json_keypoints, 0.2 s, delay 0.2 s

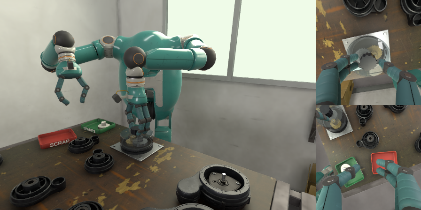R 487 -196 151, 24 23 -94, 68 -73 0, 38, tips 0 -28 146, 12 27 146, -12 27 146. L 538 63 77, 0 0 -100, -68 -73 0, 47, tips 0 33 146, 12 -31 147, -12 -31 147. Base. Camera 1113 226 325, -95 -15 -27, -15 99 1
{"right": {"points": [457.9, -222.9, 264.5, 467.3, -174.8, 151.2, 506.7, -216.9, 151.3], "thumb": [0.0, -28.3, 145.6], "index": [11.5, 26.5, 146.2], "middle": [-11.5, 26.5, 146.2]}, "left": {"points": [537.4, 63.3, 197.0, 514.8, 39.0, 76.9, 560.6, 87.8, 77.0], "thumb": [0.0, 32.8, 145.7], "index": [11.5, -31.0, 146.8], "middle": [-11.5, -31.4, 147.0]}, "base": [0.0, 0.0, 0.000]}

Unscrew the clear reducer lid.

{"right": {"points": [457.8, -223.0, 264.5, 467.1, -174.6, 151.3, 506.9, -217.2, 151.4], "thumb": [0.0, -28.4, 145.1], "index": [11.5, 27.3, 146.1], "middle": [-11.5, 27.3, 146.1]}, "left": {"points": [537.4, 63.2, 197.2, 520.7, 44.4, 77.1, 554.5, 82.1, 77.2], "thumb": [0.0, 23.4, 145.8], "index": [11.5, -22.9, 146.8], "middle": [-11.5, -22.1, 147.0]}}
